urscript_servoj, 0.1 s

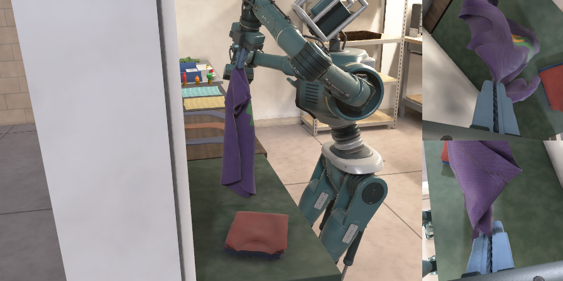R joints 93 59 -70 131 101 -68 -17, 368 -94 1146, 24 57 -79, 97 -5 25, 2. L joints 122 38 -74 101 118 -97 -76, 386 95 1305, 20 -29 -93, -48 80 -36, 2. Torso joints 435. Base. Camera 654 1480 1555, -11 -93 -34, -99 13 -5
servoj([1.6189, 1.0315, -1.2267, 2.2918, 1.7688, -1.1804, -0.2924]) # right
rq_move(249) # right
servoj([2.1378, 0.6660, -1.2969, 1.7646, 2.0680, -1.6994, -1.3196]) # left
rq_move(250) # left
set_torso([0.435])
set_base([0.000, 0.000, 0.0000])

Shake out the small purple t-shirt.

servoj([1.6953, 1.0054, -1.2122, 2.2782, 1.7614, -1.2798, -0.2487]) # right
rq_move(255) # right
servoj([2.1520, 0.6952, -1.3049, 1.7972, 2.0510, -1.6741, -1.1806]) # left
rq_move(254) # left
